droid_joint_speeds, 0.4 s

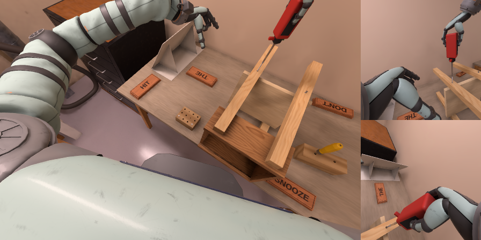R joints 71 38 -24 81 87 -115 65, 602 -176 1254, 0 3 -100, 99 16 1, 37, tips 9 16 104, 18 64 105, 3 66 105. L joints 64 50 -49 96 89 -53 63, 548 48 1188, -6 -61 -79, -95 29 -15, 60, tips 13 10 103, 13 -88 104, 5 -36 62. Torso joints 377. Base. Head 15 62. Camera 67 17 1488, 43 12 -89, 27 -96 -1

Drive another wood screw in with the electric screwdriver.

[-0.11, -0.01, -0.01, 0.05, -0.09, 0.10, -0.04, 0.73, 0.000, 0.000, 0.000, 0.000, 0.000, 0.000, 0.000, 0.000, 0.000, 0.00, 0.00, 0.00, 0.00, 0.00, 0.00, 0.00, 0.25, 0.000, 0.000, 0.000, 0.000, 0.000, 0.000, 0.000, 0.000, 0.000, 0.000, 0.000, 0.000, 0.000, 0.00, 0.00]
